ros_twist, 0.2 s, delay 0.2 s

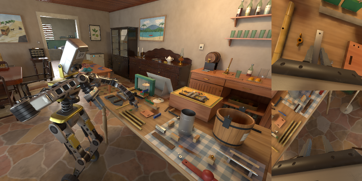R 420 -178 320, 53 12 -84, 22 -98 0, 37. L 499 387 18, 26 43 -86, 86 -51 0, 23. Base. Camera 818 -796 729, -25 89 -39, 96 28 2

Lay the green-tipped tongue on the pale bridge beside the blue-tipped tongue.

right_twist: {linear: {x: 0.000, y: 0.000, z: 0.000}, angular: {x: 0.00, y: 0.00, z: 0.00}}
right_gripper: {position: 0.037}
left_twist: {linear: {x: -0.016, y: -0.042, z: 0.208}, angular: {x: 0.00, y: -0.01, z: -0.26}}
left_gripper: {position: 0.000}
cmd_vel: {linear: {x: 0.000, y: 0.000}, angular: {z: 0.00}}
